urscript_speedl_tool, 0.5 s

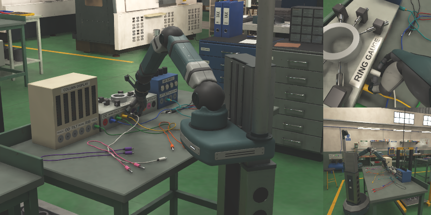R -154 734 2346, -59 80 -11, 53 50 69, 14, tips 17 27 106, 17 67 108, 6 44 73. Base. Camera 767, 0 28 96, 100 0 0

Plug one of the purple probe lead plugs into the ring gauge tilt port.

speedl(in_tool([-0.015, -0.005, -0.063, -0.02, -0.01, 0.00]), a=5)
rq_move(218)
set_thumb([0.000, 0.000, 0.000])
set_index([0.000, 0.000, 0.000])
set_middle([0.000, 0.000, 0.003])
set_base([0.000, 0.000, 0.000])
